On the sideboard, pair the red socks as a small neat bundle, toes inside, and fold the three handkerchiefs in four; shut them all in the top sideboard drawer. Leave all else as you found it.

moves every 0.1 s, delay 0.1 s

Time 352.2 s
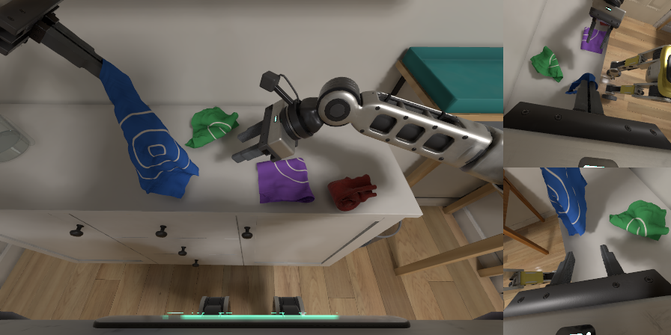C554 R494586324425564512516500599049e600557285 L446544326558581502501502400002e379512263 E500554

R498501500500497500500 L498499497504513503500
R498500500500497500500 L498499497503513503500
L499499498503513504500
R499501500500498500500 L499499498504513504500
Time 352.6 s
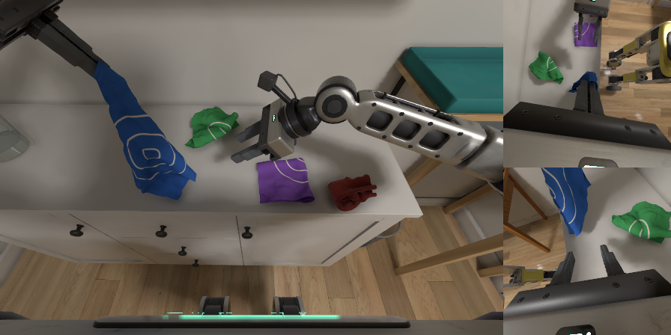C554 R493587324424564509512500599049e599557286 L445543325554584495481506402002e380511266 E500554

R498501500500497500500 L498499497504513503500
R498501500500497500500 L498499497503513503500
R498501500500497500500 L498500498503513503500
R498501500500497500500 L499500498503513503500e504495505
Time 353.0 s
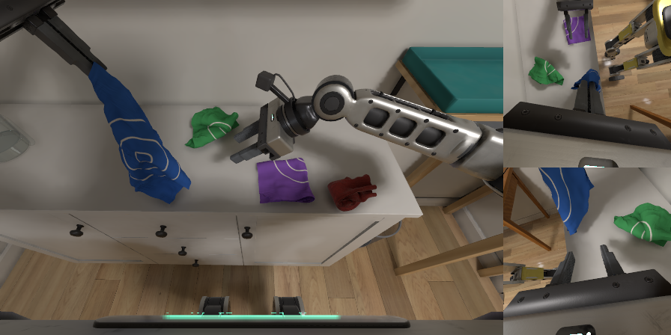C554 R493587324424564506508500600049e598558287 L445543324548587490462510408002e382510268 E500554

R498501500500497500500 L499499497504513503500
R499501500500498500500 L498498497504513503500
R498501500500498500500 L498499498504513503500
R497501500500497500500 L498500498504513502500
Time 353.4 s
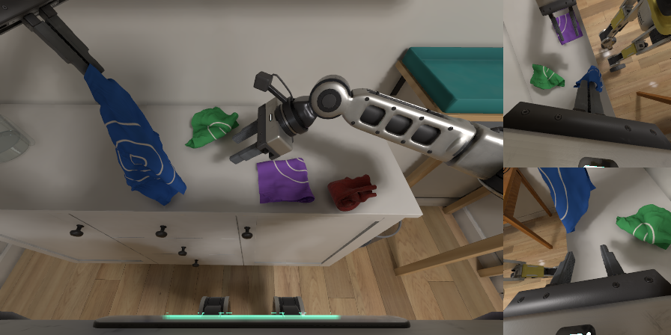C554 R492588324424564503505500600049e597558287 L444543323542590486445513418002e383508270 E500554

R497501501500496500500 L498500498505514501500
R497500501500497500500 L498500498506515500500
R497500501500497500500 L499500498506515499500
R497501501500497500500 L499500498505514499500e500498499
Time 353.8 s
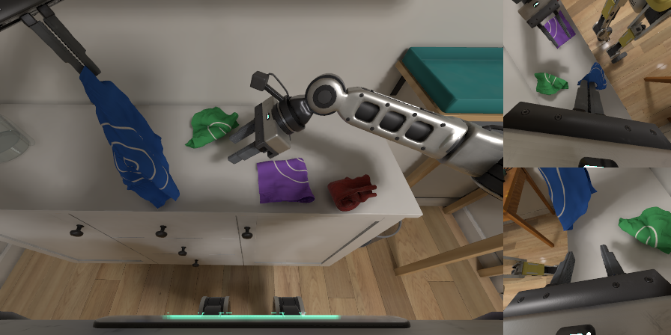C554 R490588324424564499500500600049e595558288 L443543322538591485429519432002e384509271 E500554

R497501501500497500500 L498500499505514499500
R497501501500497500500 L498500499506515499500
R497501501500496500500 L498500498506515499500
R496501501500496500500e496498504 L498500498506514499500
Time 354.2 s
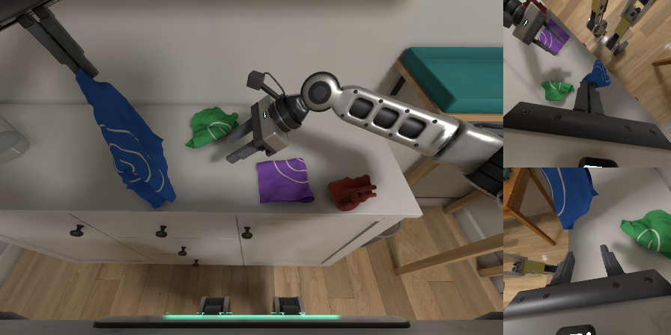C554 R489588325424564496495501600049e593559289 L442543321536592484416525451002e384509271 E500554

R496501501500497500500 L499500498506514500500
R497501501500497500500 L499500498506515500500
R497500500500497500500 L498500499506515499500
R497500501500497500500 L498500499505515499500
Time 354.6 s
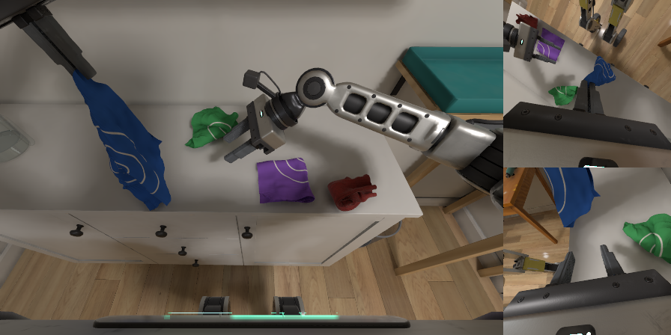C554 R488588325424564492490501599049e591558291 L442543321533593485408529473002e383509271 E500554

R497501501500497500500 L498500498505513499500
R498501501500498500500 L499500499504508500500
hold
L500500500500501500500
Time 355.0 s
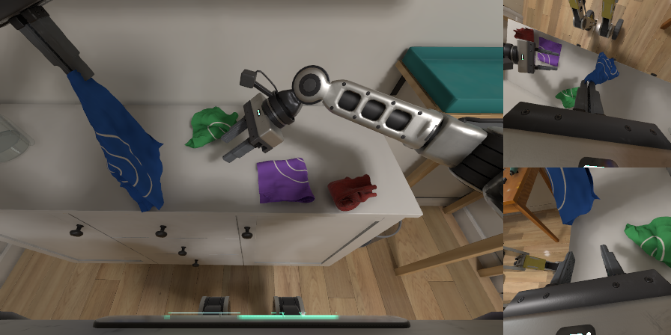C554 R487589325424564489486501599049e589558292 L441543320532594486405531489002e383510271 E500554

hold
hold
hold
hold
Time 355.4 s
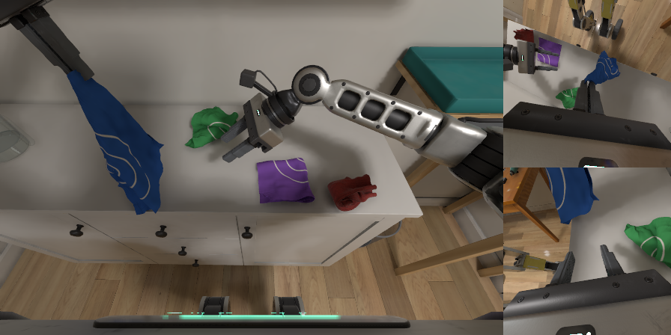C554 R487589325424564489486500599049e589558292 L441543320532594486405531489002e383510271 E500554

hold
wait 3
R501499499500501500500 L500499503499493501500e500495498
R501498499500503500500 L500499506498485502500
R501498499500504500500 L501498507498482502500
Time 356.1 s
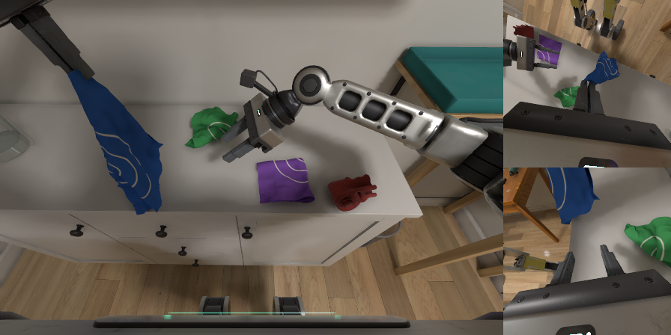C554 R487588325424564490487501599049e589558292 L441543321532594487406530482002e383510271 E500554

R501498499500504500500 L500499507498483502500
R501498499500504500500 L500499507498483501500
R501498499500504500500 L500499507498482501500
R501497498500503500500 L500498507498482502500
